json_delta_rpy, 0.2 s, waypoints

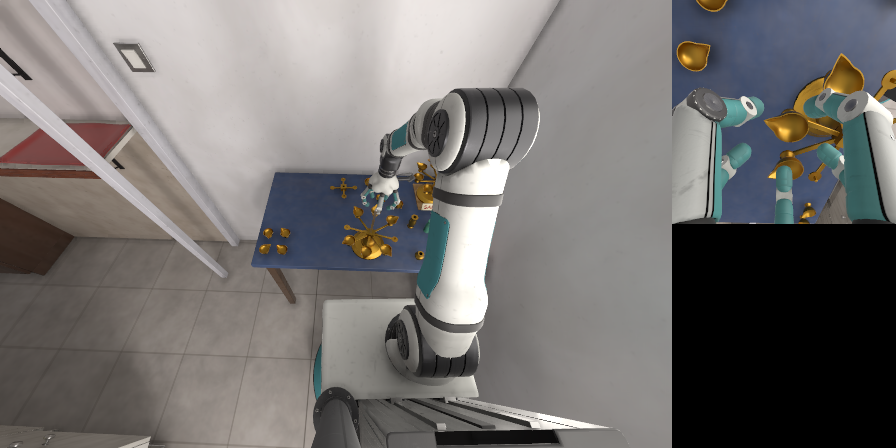R 564 12 157, -6 4 -100, -67 73 7, 71, tips 0 -43 146, 41 -13 146, 25 35 147, -25 35 146, -41 -13 147. Base. Camera 12 186 846, 55 -1 -84, -1 -100 0

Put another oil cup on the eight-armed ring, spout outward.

{"arm": {"position": {"x": 30.3, "y": -10.9, "z": 4.0}, "rotation": {"roll": -1.0, "pitch": -0.4, "yaw": -9.3}, "thumb": {"thumb_x": 0.0, "thumb_y": -0.5, "thumb_z": 0.0}, "index": {"index_x": -0.1, "index_y": 0.2, "index_z": -0.1}, "middle": {"middle_x": 0.8, "middle_y": 0.4, "middle_z": -0.1}, "ring": {"ring_x": -0.1, "ring_y": -0.1, "ring_z": -0.1}, "little": {"little_x": -0.9, "little_y": -0.3, "little_z": -0.1}}, "base": {"forward": 0.0, "left": -0.1, "turn_left": 0.0}}
